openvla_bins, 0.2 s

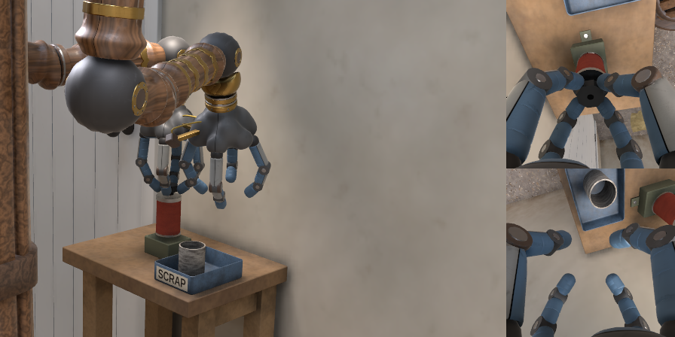R -54 37 1660, 3 85 52, 17 -52 84, 74, tips 0 -47 179, 46 0 178, 0 46 179, -46 0 179. L -183 36 1840, -5 97 24, -14 23 -96, 31, tips 0 25 178, 25 0 178, 0 -25 178, -25 0 178. Camera 1450, 5 -97 -24

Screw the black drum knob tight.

128 128 128 128 128 128 96 128 128 128 128 128 128 128 128 128 128 128 128 128 128 128 124 200 146 21 128 128 128 128 128 128 128 128 128 128 128 128
